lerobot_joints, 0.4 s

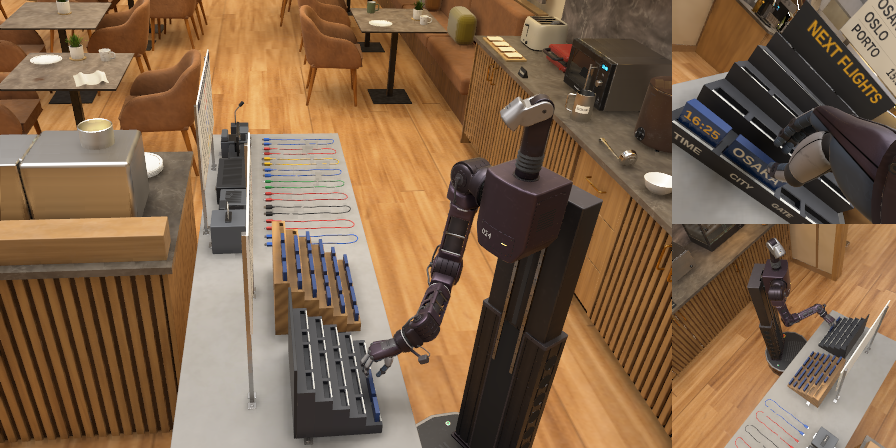R joints 4 2 -35 90 -43 -71 71, 457 -58 92, 21 -10 -97, 86 -45 24, 20, tips 13 23 104, 20 56 106, 6 55 105, -8 33 55, -18 33 49. Torso joints 905. Base. Camera 1283 876 1379, -49 -68 -54, -82 56 4
{"j1.pos": 4.0, "j2.pos": 2.1, "j3.pos": -35.3, "j4.pos": 90.3, "j5.pos": -42.7, "j6.pos": -70.5, "j7.pos": 70.6, "grip.pos": 24, "thumb_x.pos": 13.1, "thumb_y.pos": 23.5, "thumb_z.pos": 104.3, "index_x.pos": 20.3, "index_y.pos": 56.0, "index_z.pos": 105.5, "middle_x.pos": 5.6, "middle_y.pos": 55.3, "middle_z.pos": 105.5, "ring_x.pos": -8.3, "ring_y.pos": 33.4, "ring_z.pos": 54.9, "little_x.pos": -17.9, "little_y.pos": 33.3, "little_z.pos": 48.8, "t1.pos": 905.4, "forward.pos": 0.0, "left.pos": 0.0, "turn_left.pos": 0.0}

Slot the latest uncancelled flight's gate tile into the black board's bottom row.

{"j1.pos": -7.0, "j2.pos": 13.4, "j3.pos": -30.4, "j4.pos": 108.2, "j5.pos": -37.4, "j6.pos": -70.8, "j7.pos": 66.5, "grip.pos": 25, "thumb_x.pos": 13.0, "thumb_y.pos": 23.6, "thumb_z.pos": 104.3, "index_x.pos": 20.3, "index_y.pos": 56.4, "index_z.pos": 105.4, "middle_x.pos": 5.6, "middle_y.pos": 55.4, "middle_z.pos": 105.5, "ring_x.pos": -8.4, "ring_y.pos": 33.5, "ring_z.pos": 54.9, "little_x.pos": -17.9, "little_y.pos": 33.3, "little_z.pos": 49.8, "t1.pos": 905.4, "forward.pos": 0.0, "left.pos": 0.1, "turn_left.pos": 0.0}
